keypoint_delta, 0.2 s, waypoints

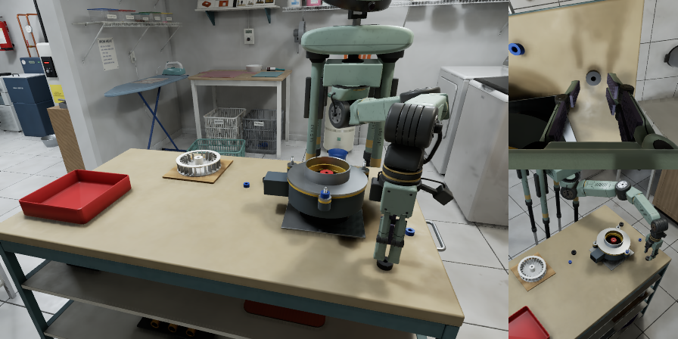R 255 398 486, 0 100 0, -38 0 -92, 45. Base. Camera 456, -1 42 91, 100 3 0

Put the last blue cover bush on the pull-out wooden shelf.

R474421526515500491485500509 B500499500
